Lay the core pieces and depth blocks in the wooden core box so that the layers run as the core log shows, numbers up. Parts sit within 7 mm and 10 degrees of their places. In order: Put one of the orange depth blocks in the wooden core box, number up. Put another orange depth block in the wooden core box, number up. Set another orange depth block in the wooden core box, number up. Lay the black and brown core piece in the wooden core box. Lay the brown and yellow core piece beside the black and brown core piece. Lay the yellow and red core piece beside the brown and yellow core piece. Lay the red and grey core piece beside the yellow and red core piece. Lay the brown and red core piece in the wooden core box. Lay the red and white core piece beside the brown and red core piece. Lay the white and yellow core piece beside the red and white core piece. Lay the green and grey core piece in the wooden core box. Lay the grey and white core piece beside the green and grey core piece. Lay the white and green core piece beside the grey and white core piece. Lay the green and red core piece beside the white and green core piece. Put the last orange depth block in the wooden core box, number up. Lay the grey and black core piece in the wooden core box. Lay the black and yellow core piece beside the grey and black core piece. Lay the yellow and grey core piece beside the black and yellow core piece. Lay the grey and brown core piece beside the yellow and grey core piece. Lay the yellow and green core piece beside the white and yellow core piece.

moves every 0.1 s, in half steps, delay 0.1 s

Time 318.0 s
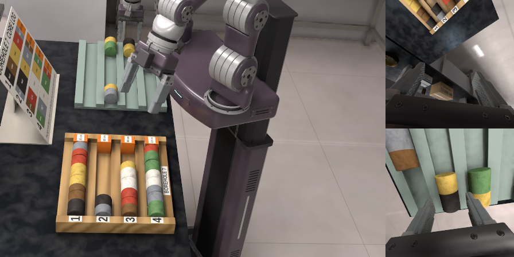C535 R474787791501600500401501488062e486668759 L493697548473592472571500429094e555621610

R504546496
R501550499
R501536499
R501516499
R501504496
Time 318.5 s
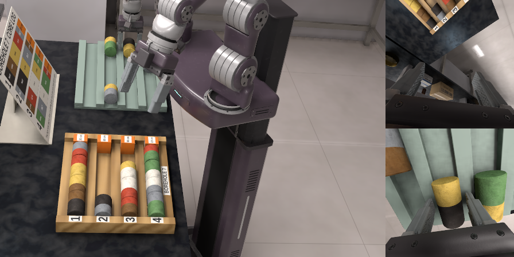C535 R475798791501600500401501489062e485678762 L493697548473592472571500429094e555621610

hold
hold
R500498500500500500471
hold
hold
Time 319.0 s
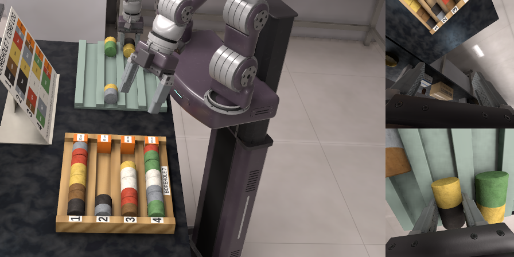C535 R475799791501600500401501489046e485678762 L493697548473592472571500429094e555621610

hold
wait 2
R500478497
R501454496
R501426490
R501408476
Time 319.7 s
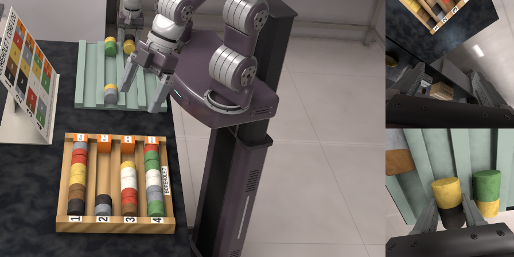C535 R475792791501600500401501489047e486674761 L493697548473592472571500429094e555621610

R498422439
R495450402
R492474383497500500500e481450456 Le501500501
R490488376
R489496374
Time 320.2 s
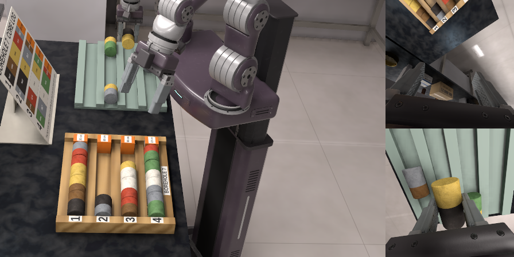C535 R473778768500600500401501489047e485655749 L494697548473592472571500430094e555621610

R488498373499498501500
R485496373499492501500e467488434 Le499500501
R485496373497480500500e479496410 Le499500501
R485496373499460499500
R482494373499444501500
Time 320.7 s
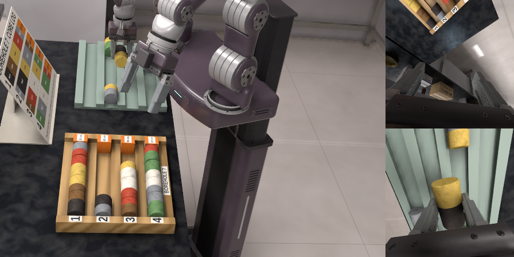C535 R470778734501600500403501477047e475651732 L493697548473592472571499430094e555621610

R480494374497432500500
R482494376497424500500
R480492377497420500500
R480492377497420500500
R482492376497420500500
